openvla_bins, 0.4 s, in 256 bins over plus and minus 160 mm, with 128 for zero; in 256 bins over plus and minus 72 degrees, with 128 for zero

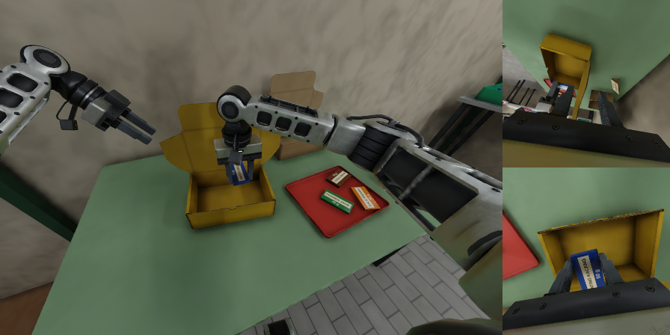R -32 27 483, 1 75 66, -97 17 -18, 47. L -284 -91 461, 61 52 60, -23 -61 76, 44. Base. Head -12 41. Camera 1253, 0 -75 -66

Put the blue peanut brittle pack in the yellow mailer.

83 170 163 127 132 131 101 128 126 129 128 129 130 103 128 128 128 128 128
